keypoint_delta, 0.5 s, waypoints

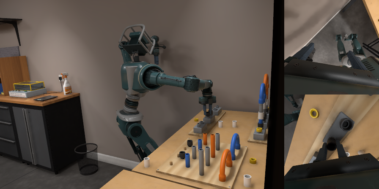R 427 513 1622, 0 100 0, 97 0 24, 29. L 116 174 2140, 0 100 -1, 7 -1 -100, 110. Base. Camera 585, -2 21 98, 100 8 0

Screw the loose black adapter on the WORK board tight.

R499500501535501525468500472 L500500500 B500500500
